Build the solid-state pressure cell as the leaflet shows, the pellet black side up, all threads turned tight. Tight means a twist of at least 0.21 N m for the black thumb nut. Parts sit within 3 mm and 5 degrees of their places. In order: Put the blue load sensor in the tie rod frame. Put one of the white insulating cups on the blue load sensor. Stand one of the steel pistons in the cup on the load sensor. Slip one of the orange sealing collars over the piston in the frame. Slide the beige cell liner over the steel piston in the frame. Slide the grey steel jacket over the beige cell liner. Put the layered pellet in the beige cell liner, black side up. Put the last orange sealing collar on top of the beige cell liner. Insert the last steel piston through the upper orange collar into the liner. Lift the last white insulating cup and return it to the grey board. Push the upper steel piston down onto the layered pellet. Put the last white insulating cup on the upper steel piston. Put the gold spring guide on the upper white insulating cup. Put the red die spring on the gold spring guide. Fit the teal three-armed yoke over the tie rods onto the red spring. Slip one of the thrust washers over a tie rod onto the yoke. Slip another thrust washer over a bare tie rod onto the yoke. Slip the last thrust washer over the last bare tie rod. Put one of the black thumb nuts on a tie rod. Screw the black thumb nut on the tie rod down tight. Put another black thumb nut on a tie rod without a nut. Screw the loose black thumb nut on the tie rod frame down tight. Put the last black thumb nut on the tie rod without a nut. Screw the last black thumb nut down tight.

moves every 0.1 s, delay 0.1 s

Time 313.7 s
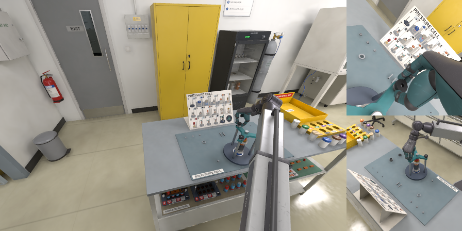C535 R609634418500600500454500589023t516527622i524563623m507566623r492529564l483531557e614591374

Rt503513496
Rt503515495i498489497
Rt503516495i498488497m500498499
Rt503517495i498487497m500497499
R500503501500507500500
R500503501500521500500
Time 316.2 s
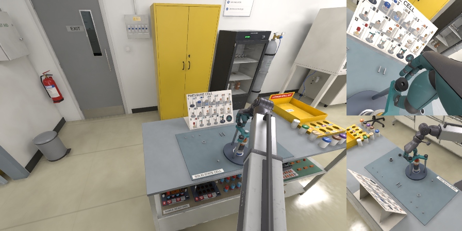C535 R609635418500600500504500600041t515520621i524577622m507575623r492530572l482530564e602591368

R486501500t500500501r500501503
R475501497r500501503l500502504
R481501492i500499500r500501503
R496500489r500501503l500501502
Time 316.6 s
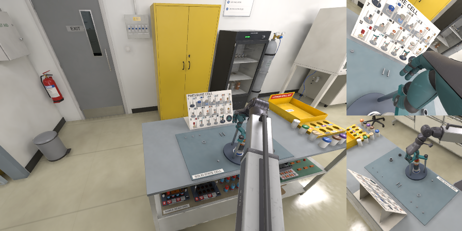C535 R602636416500600500504500600040t515520622i524575623m507575623r492531575l482532568e596592366

R515500493l500501502
R529500498
R534500499l500500502
R531501500m498492499
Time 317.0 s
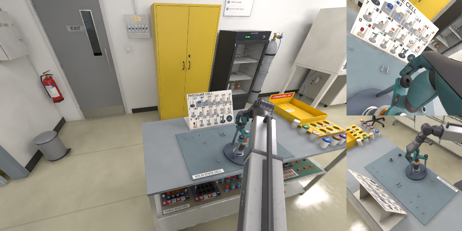C535 R609632416500600500504500600044t515520622i525581623m507577623r492532578l481533570e600589366

R516501514i498494500
R499500527i498493500m499499500
R480500523i499498500l501500500
R468500508m500501500
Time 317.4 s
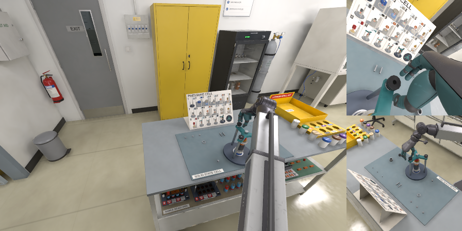C535 R611635422500600499504501600042t511517622i523574623m506574623r492532578l481532571e604591372

R469500487i500501500
R480501473t508508499
R504500479t503503499
R525500493t501501500
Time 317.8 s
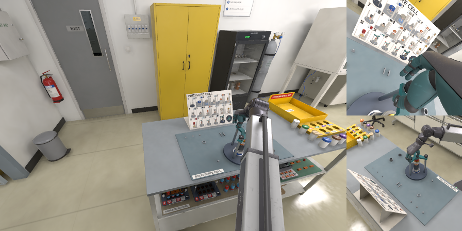C535 R604635414500600500504500600041t516520622i523575623m507578623r492532578l482532570e598592364

R534500499t499500500
R531500500m498492499
R517500513i499494500m499495499
R499500528i499493500m500499500
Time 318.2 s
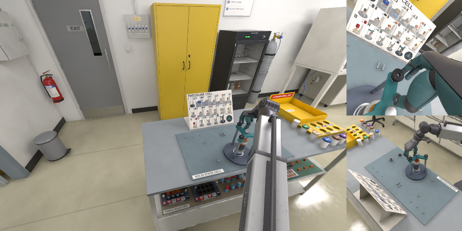C535 R615635416500600500504500600040t515520622i524576623m506575623r492532578l482532570e607592367

R480501524i500498500
R469501507
R469500486i500501500
R480500474t508507500
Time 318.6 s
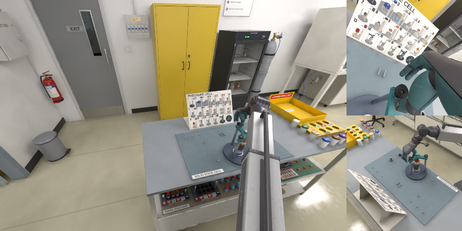C535 R604635419500600500504500600042t513518622i523574623m506575623r492532578l482532570e598592370

R504500480t503503500
R526500493t501501500
R535501499t499500500
R532501500m498492499
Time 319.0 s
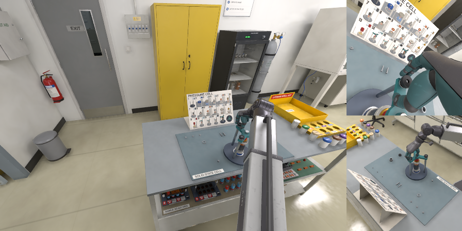C535 R607633416500600500504500600044t516521622i525581623m507578623r492532578l482532570e600589366

R516500513i499494500
R498500528i499493500m500499500
R480500524i500498500
R469500507
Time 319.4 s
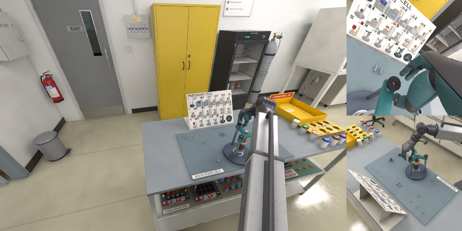C535 R611635422500600499504501600042t511517622i524574623m506574623r492532578l482532570e604591372

R469500486i500501500m500501500
R480500474t508508500
R505500480t503503500
R526500493t501501500
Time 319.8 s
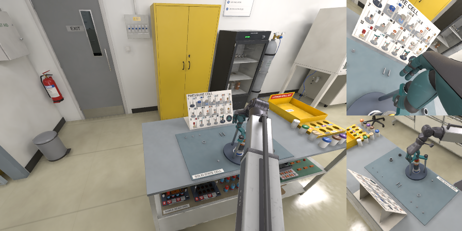C535 R604635414500600500504500600041t516520622i524575623m507578623r492532578l482532570e598592364

R534501498
R531501500m499492499
R517500514
R499500527i499493500m500499500
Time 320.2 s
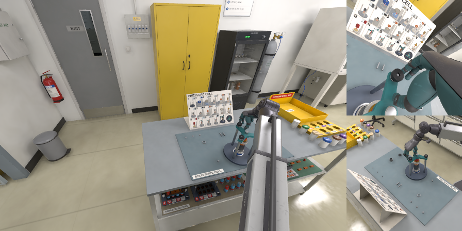C535 R615635416500600500504500600040t516521622i524576623m506574623r492532578l482532570e607592367

R479500523i500498500
R468500508
R470500487i500501500
R480501474t506508500
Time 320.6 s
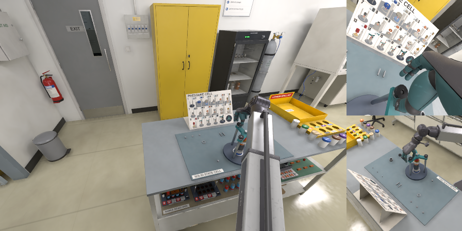C535 R604635420500600500504500600042t514518622i524574623m506575623r492532578l482532570e598592370

R504500479t502503500
R526500493t500501500
R535500499
R531500500m498492499
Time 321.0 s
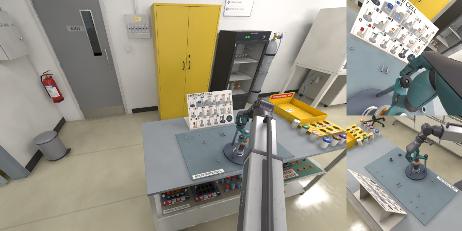C535 R607633416500600500504500600044t515521622i525581623m507578624r492532578l482532570e600589366

R517500513t500499500i498494500m499495499
R499500528i499493500m500499500
R480500523i500498500
R469500507
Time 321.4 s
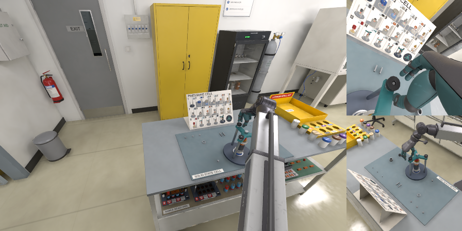C535 R611635422500600499504501600042t511517622i524574623m506574623r492532578l482532570e604591372

R469500487i500501500m500501500
R480501474t507508500
R505500479t502503500
R526500492
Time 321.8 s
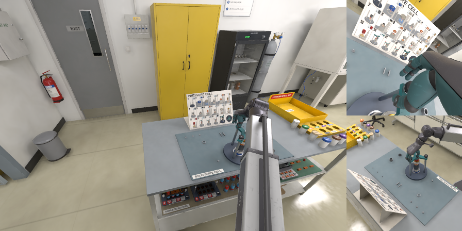C535 R605635414500600500504500600043t516520622i524575623m508581624r492532578l482532570e598592364

R534500499t499500499
R531500501m498491499
R517500514t499500500i498494500m499495499
R499500527i499493499m500499499
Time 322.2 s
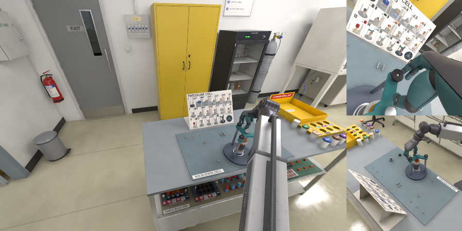C535 R615635416500600500504500600040t515520622i524576623m506574623r492532578l482532570e607592367

R479501523i500498499
R469501507
R470500487i500501500
R480500474t508507499
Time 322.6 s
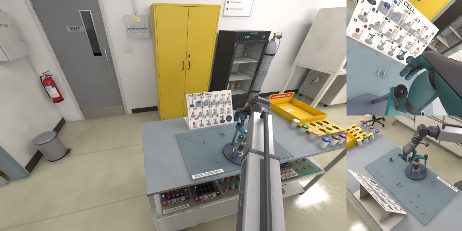C535 R603636418500600500504500600041t514519622i524575623m506575622r492532578l482532570e598592370

R504500479t503503499
R525500493t501501500
R534500499m499497500
R532500500m498492499
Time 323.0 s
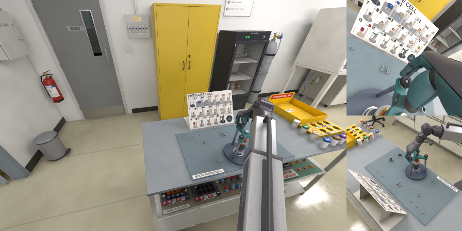C535 R607632416500600500504500600044t516520622i525580623m507579623r492532578l482532570e600589366

R518500514m499495500
R499500528t499500500i499493500m500499500
R480501523i500498500
R470501509
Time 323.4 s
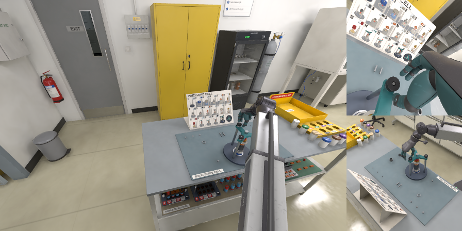C535 R610635422500600499504501600044t509515622i524574623m506575623r492532578l482532570e604591372

R476500503i500501500
R489500502t508508499
Rt506509499
Rt503507499
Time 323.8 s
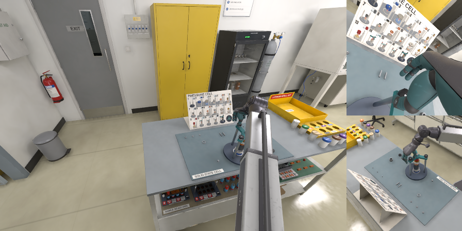C535 R605635422500600500504500600041t516518622i524575623m506575623r492532578l482532570e599591372

R500500498
R494500485
R491500473t499501500
R506500479t498498500
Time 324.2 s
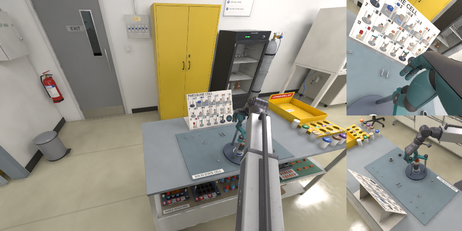C535 R603635416500600500504500600037t517523622i524575623m506575623r492532578l482532570e597592366

R525500492t498497500
R534501499
R532501501m498491499
R517500514i498494500
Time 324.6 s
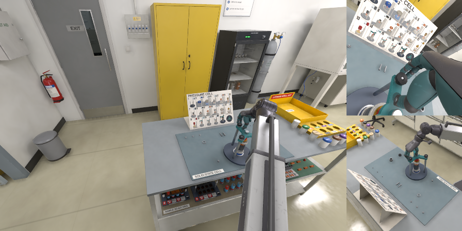C535 R614635414500600500504500600042t516520622i525580623m506576623r492532578l482532570e606592364

R498500528i499493500m500499500
R480500524i500498500
R469500508
R469500487i500501500m500501500
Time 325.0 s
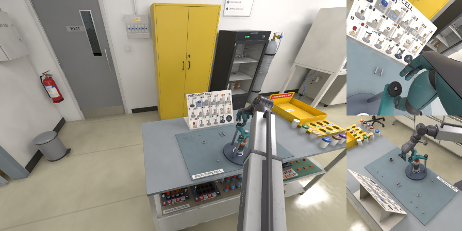C535 R608635421500600499504501600045t509514622i524574623m506574623r492532578l482532570e601591372

R480501474t507507500
R504500479t502503500
R525500493t500501500
R534500499
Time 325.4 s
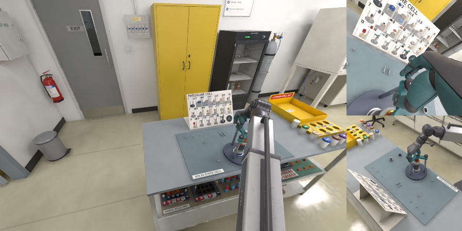C535 R609635415500600500504500600044t515520622i524577623m507581624r492532578l482532570e600592365

R533500500m498492499
R518500514i498495500m499493499
R499500528i498493500m500498500
R480500524i500498500m500501500
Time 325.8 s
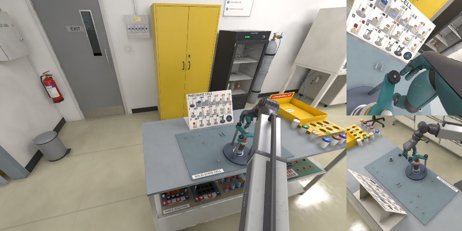C535 R614635420500600500504500600039t515520622i524575623m506573623r492532578l482532570e606591371

R472500508
R484500494
R501500487t510507500i500501500
R508501490t506506500
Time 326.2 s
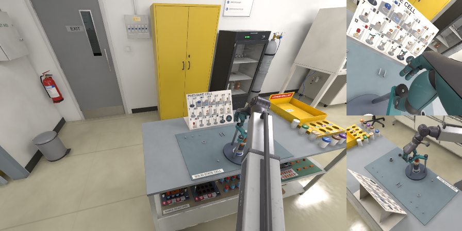C535 R608635419500600500504500600041t514519622i524575623m506575623r492532578l482532570e601592369

Rt502502500
Rt499500500
hold
Rt499501500i500497500m500498500
R501499500t500504500i500494500m500495500
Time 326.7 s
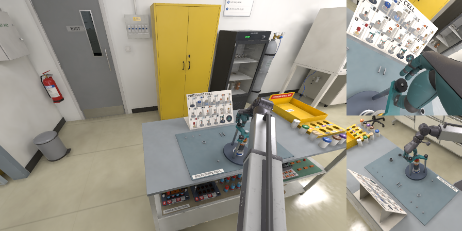C535 R609635418500600500504500600038t515521622i524574623m506574623r492532578l482532570e602592368

R501498500
Rt500504500i500494500m500495500
R500501501t500504500i500494500m500495500
Rt500504500i500494500m500495500
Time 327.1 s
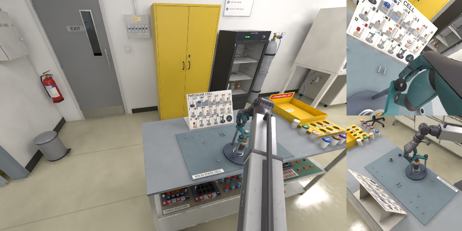C535 R609635418500600500504500600028t515525622i524568623m506569623r492532578l482532570e602591368

Rt500504500i500499500m500495500
Rt500499500m500495500
Rt500501500i500497500m500499500
Rt501512496i499490498m500495497r500499498l501500499
Rt502523492i498485497m500490495r500499496l501499496
Rt503527490i498484496m500487495l502499496
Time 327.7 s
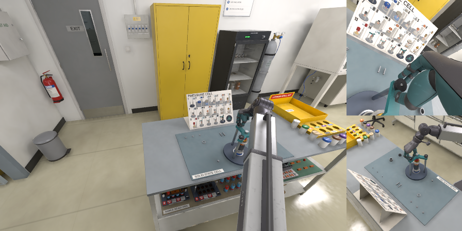C535 R609635418500600500504500600022t515528622i524565623m506565622r492531576l482532569e602592368

Rt503525490r500499496l502499496
Rt503526490i497484496m499488495r500499496l502500496
Rm499487495r500499496l501499496
Rt503527489i497483495r500499496l501499496
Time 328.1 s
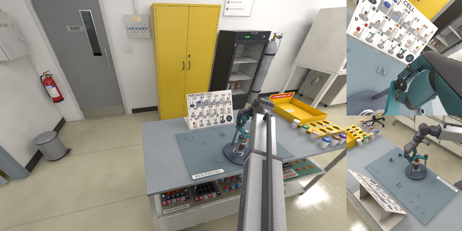C535 R609635418500600500504500600021t515528622i524564623m506564623r492530572l484531563e602592368

Rt504529488i497483495m500486494r500499496l500499496
R501500500500501500500t504529487r500499496
R500500500500509500500r500499496
R500500500500517500500r500499496l501501498
R501500500500520500500
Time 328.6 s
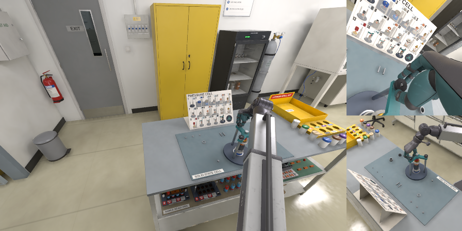C535 R609635418500600500513500599021t514529622i524564623m506565623r492528568l483530559e599592368

R501500501500521500500
R501500500500521500500t507529487r499500497l500501499
R501500500500521500500
R501500500499521499500t509529487
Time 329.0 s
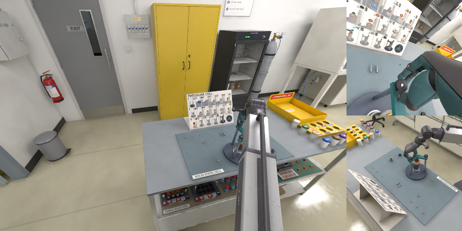C535 R609635418499600500543500590021t512529621i525564623m506565623r492528565l483531557e592592369

R501500500499521499500
R501500500500521500500
R501500500500520500500t511529487m499484493r500501498
R501500500500515500500
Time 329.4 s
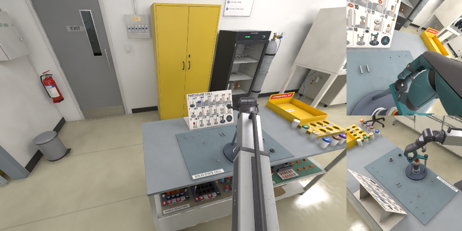C535 R609635418500600500569500573021t510529621i525564623m507565623r492528564l483531556e586592373

R500500500500510500500t513529487i496483495
R500500500499508500500
R500500501499507500500t515529487i496482495
R500500501500507500500
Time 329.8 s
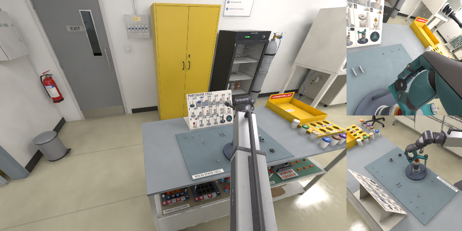C535 R609635418500600500579500562020t510529621i524564623m506564623r492529564l483531556e583592375

R500500501500508500500
R500500501499508500500t516530487
R500500501500498500500
hold
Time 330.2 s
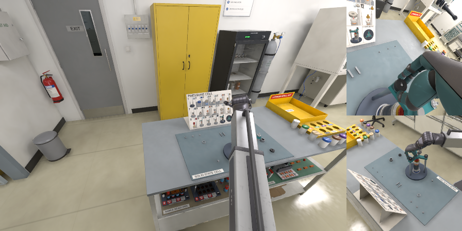C535 R609635418500600500584500555021t510528621i524563623m506564623r492529564l483531556e583592376

Rt516531486m499486494
hold
hold
Rt512523492i498487497m500490496r500500499
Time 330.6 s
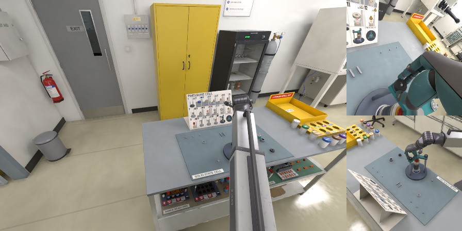C535 R609635418500600501581500559021t517528622i524563623m506564622r492529564l483531556e583592375

R500499500t499507498i500496499m500497499r500500499
Rt493500500i500501500m501500500r499500500l499500500
R501497500t493500499i500501500m500500499r499500500l499500500
R503488499t495500499i499501500m500500499r500500499l501500500
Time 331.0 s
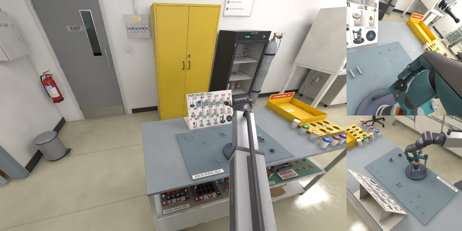C535 R609635418500600500581500558024t514526622i524565623m506566623r492529564l482531556e583591375

R507480498t497500499i500501500m500500499r501500500l501500500
R524484496500497500500t500498500i500504500m500504500r500500502l501500502
R541495494500492500500t502495500i500507500m500508501r500501507l500500507
R547509492500487500500t503493501i500509500m500510501r499501505l500500510
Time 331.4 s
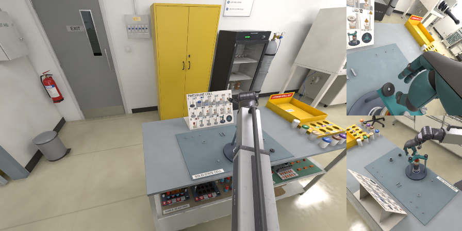C535 R619629416500600500578500563029t512524622i524568623m506569622r492529566l483531558e592586373

R545521492500484500500t503492500i500510499m500511500r499502510l500499508
R541528493500482500500t502491500i500510500m500511500l500501507
R539529494500482500500t501494500m500507500r500501506l500502504
R536529494500482500500m500502500r500501503l500502504
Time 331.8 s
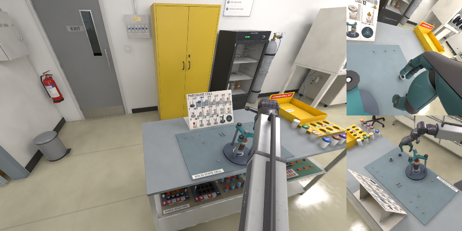C535 R637640413500600500559500581051t515515622i524580623m506581623r491531576l482532567e613595367

R536529494501481500500
R536529494501481500500l500500503
R536530493500482500500l500500501
R535529494500482500500l500500501
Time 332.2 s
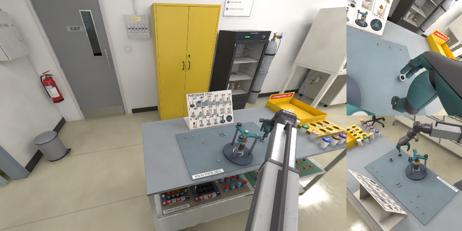C535 R653653410499600500534500594052t515514622i524581623m506581623r491531578l482532570e633606363

R535529494500481499500
R535530494500481499500
R534530494500482500500
R532533495500483500500
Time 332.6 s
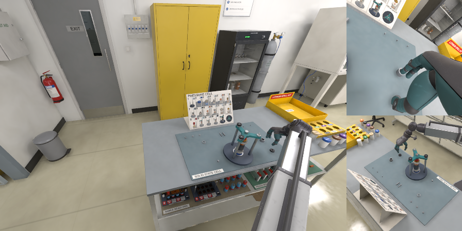C535 R668666407500600500507500600052t515514622i524581623m506581623r491531578l482532570e654617361

R527535496500486500500
R516530497500492500500
R506522499500497500500
R501512500
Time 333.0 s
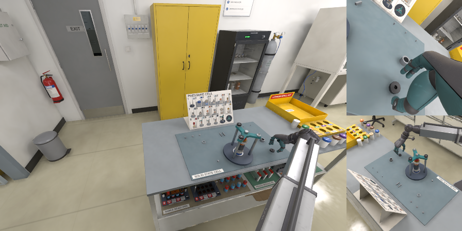C535 R676680406499600500492500600052t515514622i524581623m506581623r491531578l482532570e664628361

hold
hold
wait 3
R499499501
hold
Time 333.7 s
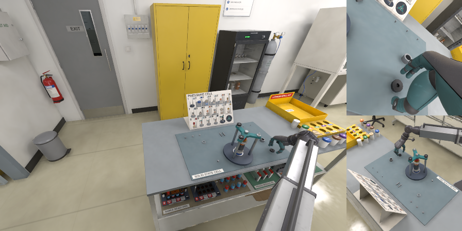C535 R676680406500600500493500600052t515514622i524581623m506581623r491531578l482532570e664629361

hold
hold
R499505502500499499500t500503500m500497500
R499509504t500505500i500498500m500495500
R500511504
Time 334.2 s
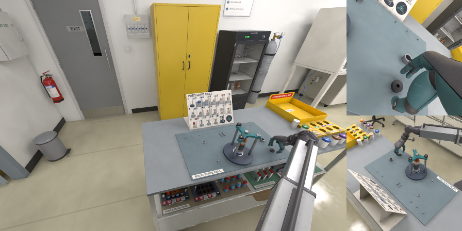C535 R676681407500600500492500600049t515516622i524581623m506579623r491531578l482532570e664631361

R500511503m500495500
R500508501m500495500
R500505501i500499500
Rt500501500m500495500
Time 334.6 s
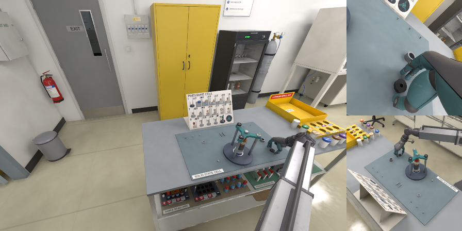C535 R676685407500600500492500600043t515519622i524579623m506573623r491531578l482532570e664634362

Rt500503500m500495500
Rt500504500i500498500
Rt500504500m500495500
R499500500t500505500m500496500
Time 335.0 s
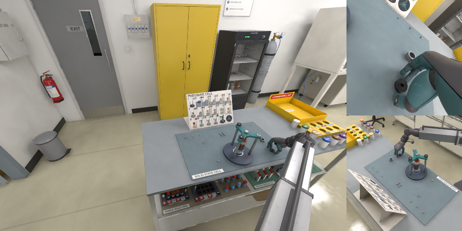C535 R676685407500600500492500600035t515522622i524578623m506567623r491531578l482532570e664634362

Rt500504500i500497500m500495500
Rt500505500i500493500m500495500
Rt499500500i500492500m501500500
Rt500499500i500492500m500501500
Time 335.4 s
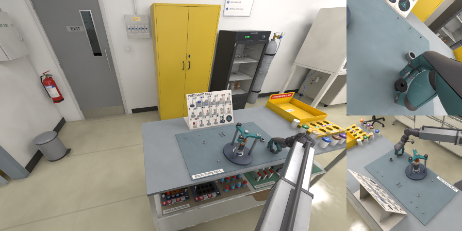C535 R676685407500600500492500600029t515525622i524573623m506564623r491531578l482532570e664634362

Ri500492500
Ri500492499
Ri500492499
Rt500502500i500498500m500499500
